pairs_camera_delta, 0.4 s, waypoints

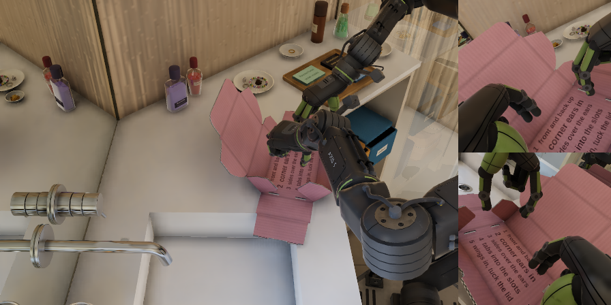R 221 -60 1222, -6 87 48, -96 9 -27, 56, tips 15 11 125, 24 81 125, 6 82 125, -10 40 65, -21 39 59. L 145 3 1117, 12 56 82, 71 52 -46, 53, tips 15 -13 125, 24 -81 126, 7 -81 125, -10 -40 66, -21 -39 59. Base. Camera 1715, 0 -73 -68

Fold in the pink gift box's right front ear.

R: position x=+29 y=-24 z=+23 rotation rx=-8.0 ry=+11.1 rz=+11.0 grip=-13 thumb thumb_x=+0 thumb_y=+6 thumb_z=+0 index index_x=+0 index_y=-8 index_z=+0 middle middle_x=+0 middle_y=-8 middle_z=+0 ring ring_x=+0 ring_y=+0 ring_z=+1 little little_x=+0 little_y=+0 little_z=+0 | L: position x=+14 y=-1 z=+26 rotation rx=-7.8 ry=+6.2 rz=+14.0 grip=+12 thumb thumb_x=+0 thumb_y=+6 thumb_z=+0 index index_x=+0 index_y=-6 index_z=+0 middle middle_x=-1 middle_y=-6 middle_z=+0 ring ring_x=+0 ring_y=+0 ring_z=-1 little little_x=+0 little_y=+0 little_z=+0 | base forward=+0 left=+0 turn_left=+0.0
